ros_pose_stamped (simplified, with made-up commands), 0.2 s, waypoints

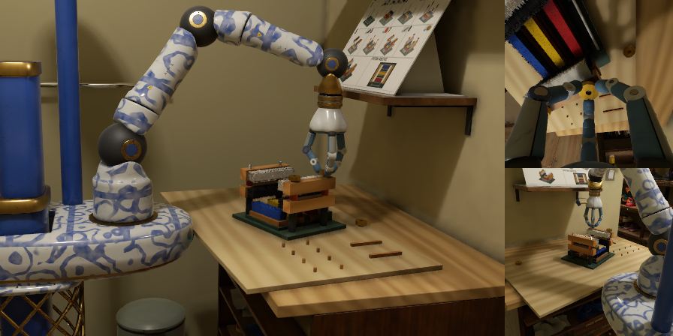R 540 -72 168, -1 0 -100, 77 -64 -1, 23, tips 0 -19 145, 17 9 146, -17 10 146. Base. Camera -7 -1385 445, 26 95 -20, 97 -26 3
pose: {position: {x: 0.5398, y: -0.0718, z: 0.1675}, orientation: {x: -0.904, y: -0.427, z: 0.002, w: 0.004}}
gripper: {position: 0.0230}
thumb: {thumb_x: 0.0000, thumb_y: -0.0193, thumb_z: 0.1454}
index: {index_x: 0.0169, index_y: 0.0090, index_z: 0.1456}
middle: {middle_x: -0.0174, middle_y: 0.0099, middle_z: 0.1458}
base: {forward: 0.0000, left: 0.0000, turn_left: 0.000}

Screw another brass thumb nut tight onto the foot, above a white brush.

pose: {position: {x: 0.5389, y: -0.0724, z: 0.1662}, orientation: {x: -0.983, y: -0.182, z: 0.002, w: 0.002}}
gripper: {position: 0.0081}
thumb: {thumb_x: 0.0000, thumb_y: -0.0108, thumb_z: 0.1411}
index: {index_x: 0.0018, index_y: 0.0040, index_z: 0.1386}
middle: {middle_x: -0.0041, middle_y: 0.0005, middle_z: 0.1388}
base: {forward: -0.0001, left: -0.0001, turn_left: 0.000}
